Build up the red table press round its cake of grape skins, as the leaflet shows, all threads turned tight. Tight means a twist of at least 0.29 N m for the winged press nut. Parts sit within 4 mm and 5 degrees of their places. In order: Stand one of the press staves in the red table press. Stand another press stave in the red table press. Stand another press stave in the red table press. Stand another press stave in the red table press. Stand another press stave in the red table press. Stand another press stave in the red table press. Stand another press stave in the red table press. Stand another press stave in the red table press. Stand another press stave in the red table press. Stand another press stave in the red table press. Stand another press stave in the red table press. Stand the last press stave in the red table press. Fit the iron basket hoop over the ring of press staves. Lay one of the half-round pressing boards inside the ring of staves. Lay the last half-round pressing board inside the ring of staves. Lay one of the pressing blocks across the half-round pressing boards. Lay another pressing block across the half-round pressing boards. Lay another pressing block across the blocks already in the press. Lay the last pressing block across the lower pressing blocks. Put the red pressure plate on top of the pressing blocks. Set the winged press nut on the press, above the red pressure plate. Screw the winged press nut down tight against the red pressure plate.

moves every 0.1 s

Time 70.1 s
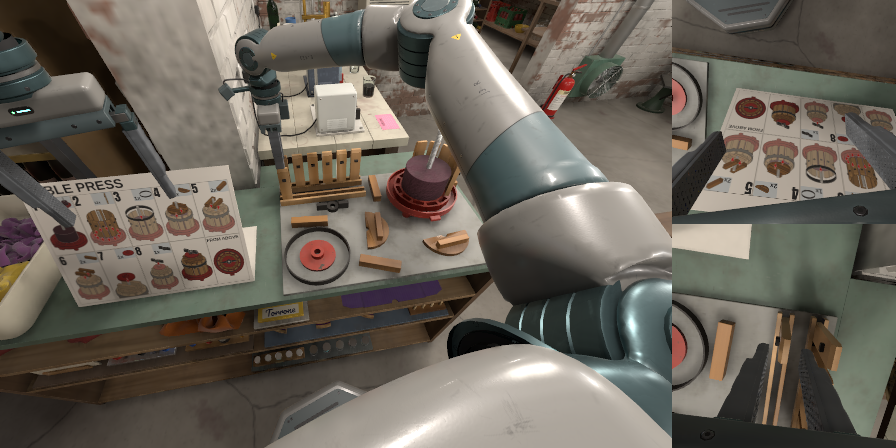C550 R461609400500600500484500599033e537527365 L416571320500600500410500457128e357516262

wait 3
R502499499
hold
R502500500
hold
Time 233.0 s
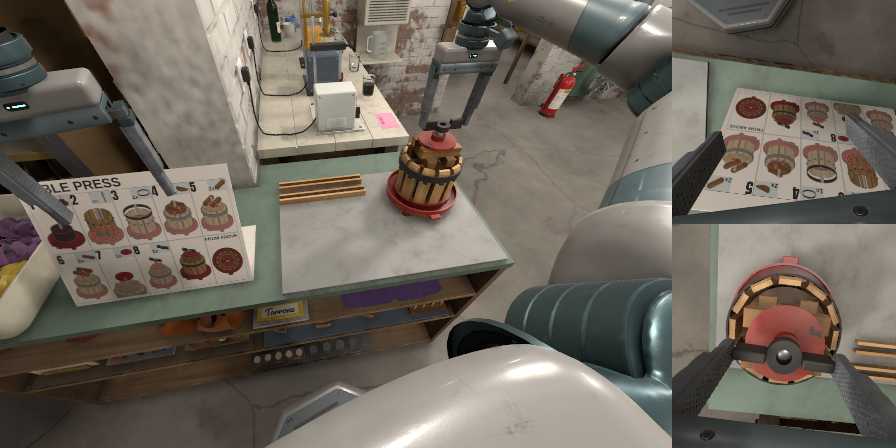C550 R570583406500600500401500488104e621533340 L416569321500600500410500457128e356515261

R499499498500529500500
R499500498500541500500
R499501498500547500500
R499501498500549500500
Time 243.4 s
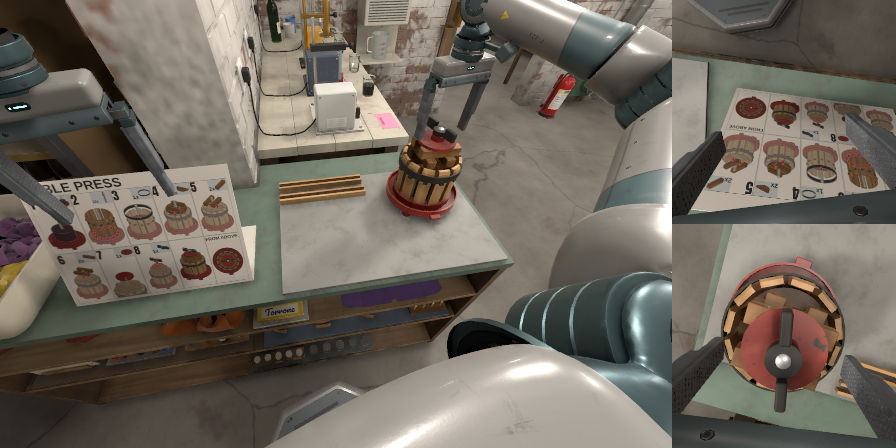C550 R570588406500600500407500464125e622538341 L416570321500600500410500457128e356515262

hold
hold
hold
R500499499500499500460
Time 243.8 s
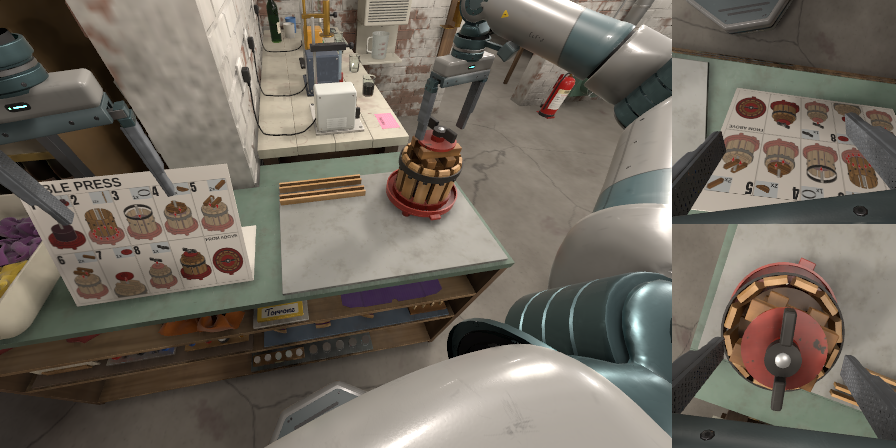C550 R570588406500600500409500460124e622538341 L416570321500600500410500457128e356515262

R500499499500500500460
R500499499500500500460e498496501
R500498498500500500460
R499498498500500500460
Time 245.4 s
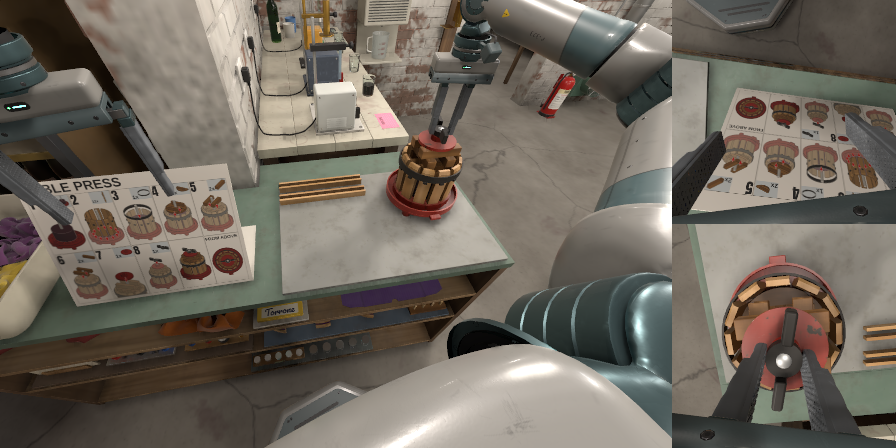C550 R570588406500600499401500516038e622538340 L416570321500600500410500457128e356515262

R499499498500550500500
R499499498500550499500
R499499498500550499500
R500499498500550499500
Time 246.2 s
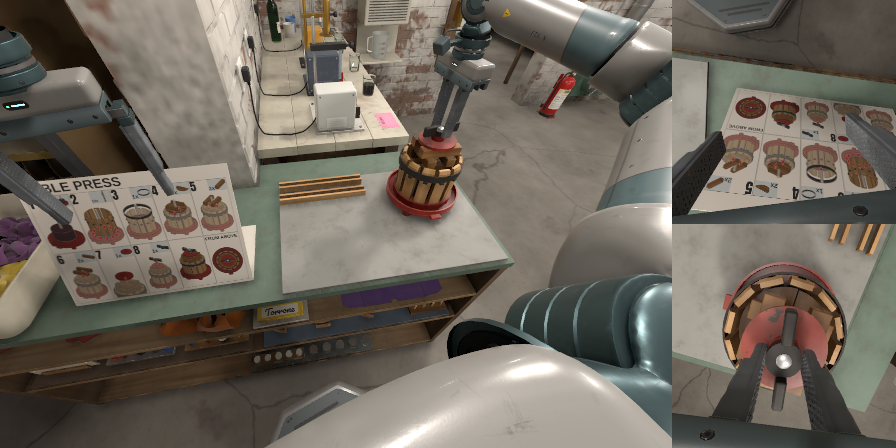C550 R570588406500600500475500597038e622537340 L416569321500600500410500457128e356515262

R500499498499541500500
R499499498499531500500
R499499498499525500500
R499499498499523500500
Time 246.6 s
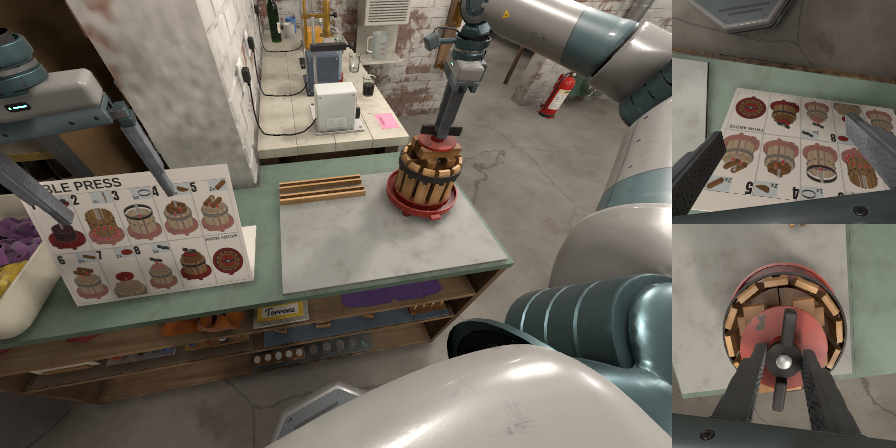C550 R570589406500600500515500599038e622537340 L416570321500600500410500457128e356515262

R500499498500523500500
R500499498500521500500
R500499498499517500500
R500499498500512500500
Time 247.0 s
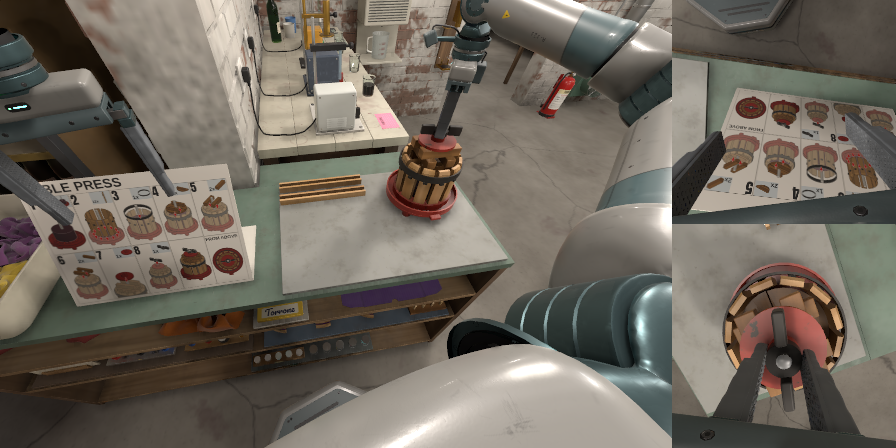C550 R570589406500600500538500593037e622537340 L416570321500600500410500457128e356515262

R500499498499510500500
R500499498500509500500
R499498498500498500500
hold
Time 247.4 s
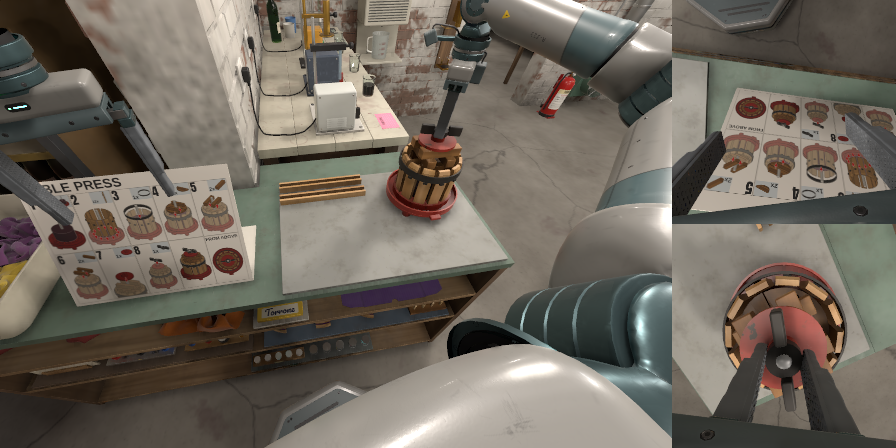C550 R570589406499600500544500590037e622537340 L416570321500600500410500457128e356515262

hold
hold
hold
R499498499500499500529
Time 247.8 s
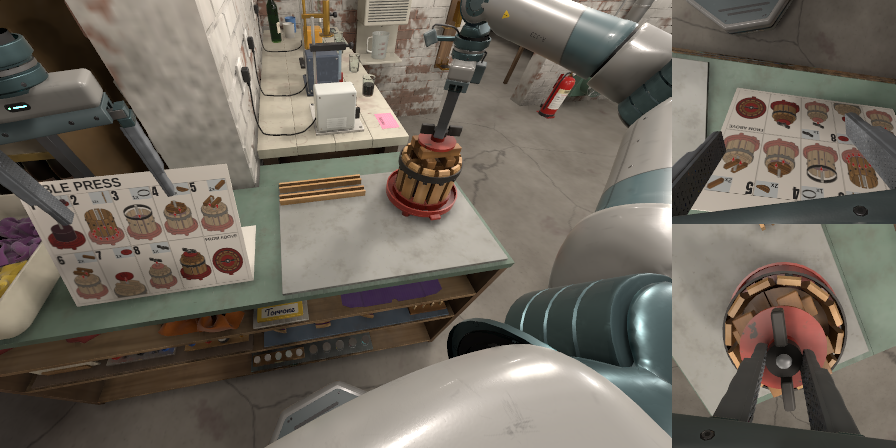C550 R570589406500600500541500591037e622537340 L416570321500600500410500457128e356515262

hold
hold
hold
R500495498
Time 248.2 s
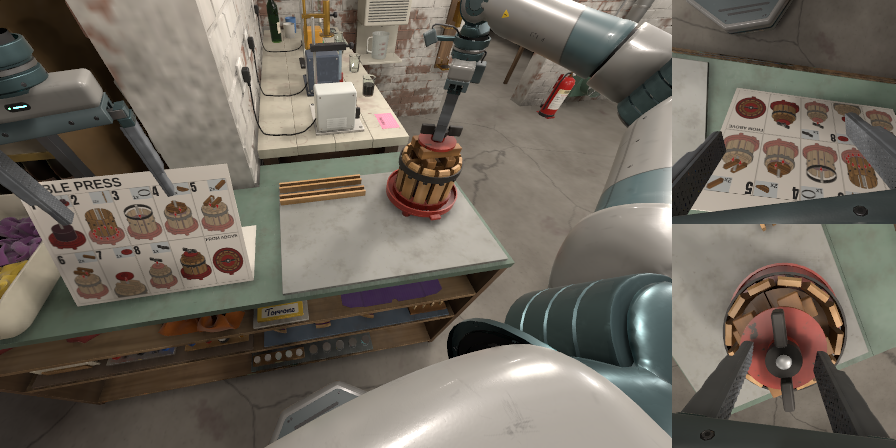C550 R569588406500600500541500591066e622537340 L416570321500600500410500457128e356515262

R500483498
R501469496
R503456492
R507452483
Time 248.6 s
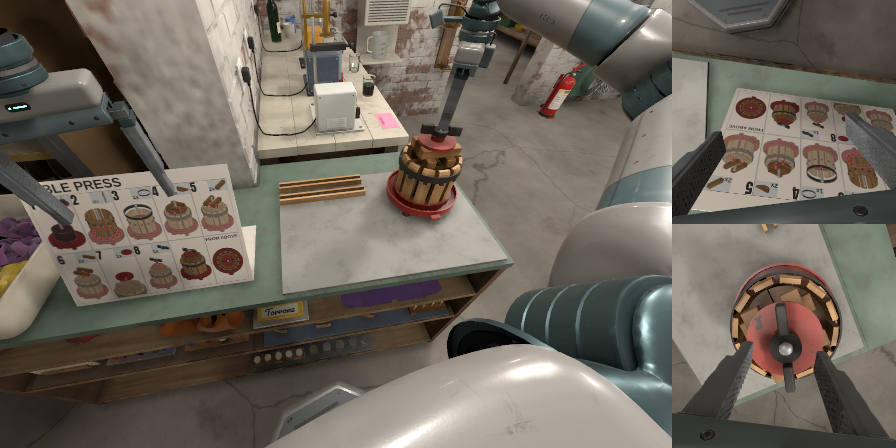C550 R570578405499600500541500591066e622535340 L416570321500600500410500457128e356515262

R514456470
R520464460
R524472456
R521478460e521500478
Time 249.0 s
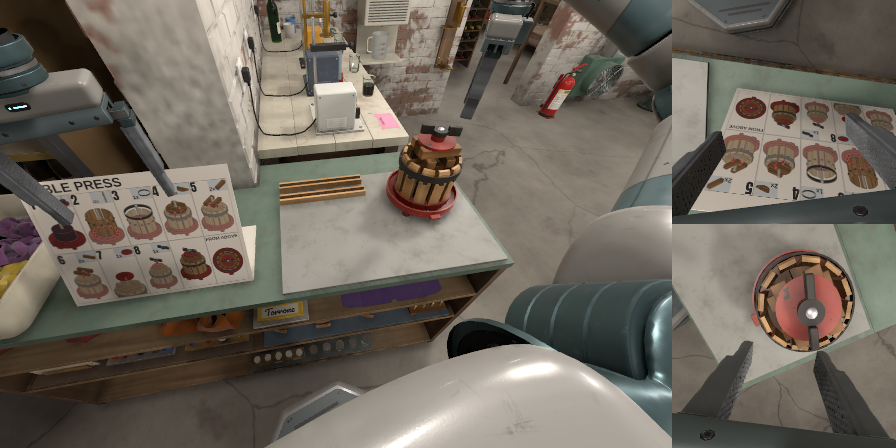C550 R577567393499600501541500591066e627534335 L416570321500600500410500457128e356515262

R516485469e515500484
R509490479e509499490
R504495488e504498495
hold
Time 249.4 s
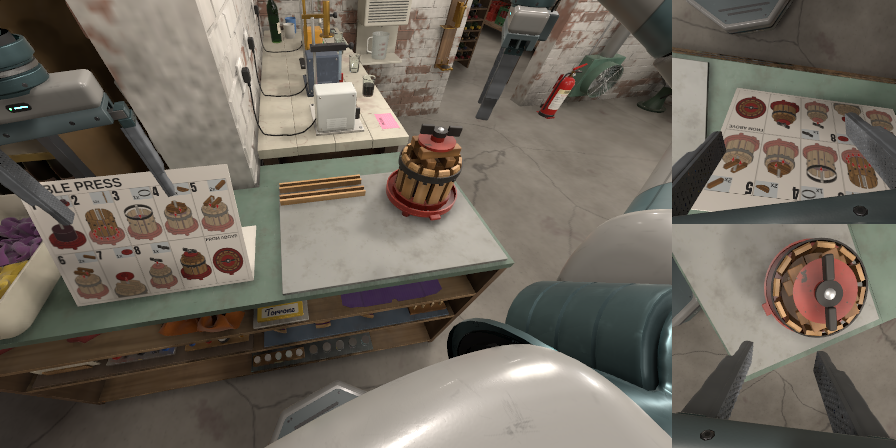C550 R580564386499600500541500591066e632534330 L416570321500600500410500457128e356516262

hold
hold
hold
hold
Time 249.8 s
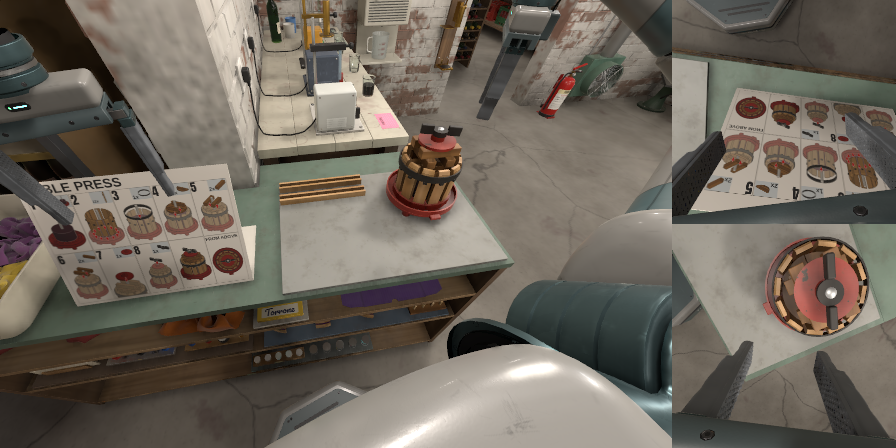C550 R580564386499600500541500591066e632534329 L416570321500600500410500457128e356515262

hold
hold
hold
hold
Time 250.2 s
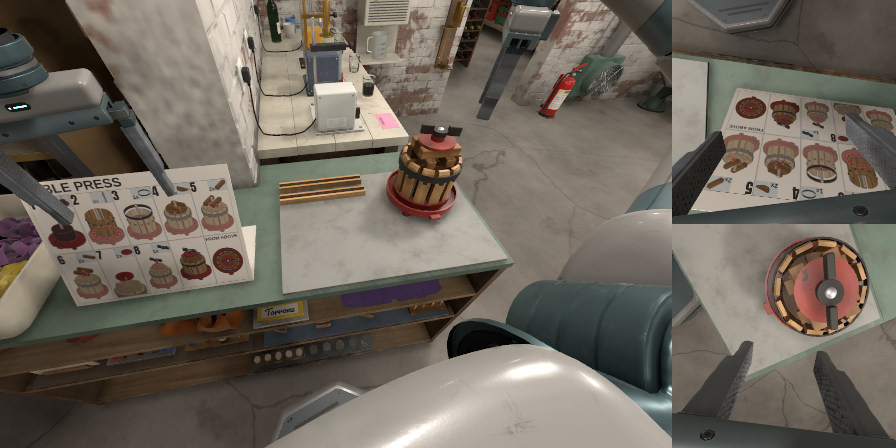C550 R580564386499600500541500591066e632534329 L416570321500600500410500457128e356515262

done
